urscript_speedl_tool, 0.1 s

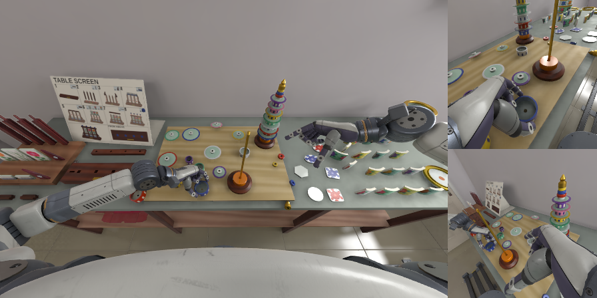R 237 359 279, -66 66 -35, -46 1 89, 72, tips 15 -12 123, 15 105 124, 7 44 75, -10 40 67, -21 39 60. L -91 566 250, 41 88 -25, -51 -1 -86, 39, tips 15 -10 125, 15 -84 126, 6 -43 74, -10 -40 65, -21 -39 59. Base. Head 0 52. Camera 600, 0 79 62, 100 0 0

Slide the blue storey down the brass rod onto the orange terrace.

speedl(in_tool([0.000, 0.000, 0.000, 0.00, 0.00, 0.00]), a=5) # right
rq_move(64) # right
set_thumb([0.000, 0.000, 0.000]) # right
set_index([0.000, 0.000, 0.000]) # right
set_middle([0.000, 0.000, 0.000]) # right
set_ring([0.000, 0.000, 0.000]) # right
set_little([0.000, 0.000, 0.000]) # right
speedl(in_tool([-0.002, 0.000, 0.009, 0.00, 0.00, 0.00]), a=5) # left
rq_move(199) # left
set_thumb([-0.008, -0.028, 0.000]) # left
set_index([0.000, 0.038, 0.000]) # left
set_middle([0.000, 0.000, 0.000]) # left
set_ring([0.000, 0.000, 0.000]) # left
set_little([0.000, 0.000, 0.000]) # left
set_base([0.000, 0.000, 0.00])
set_head([0.00, 0.00])
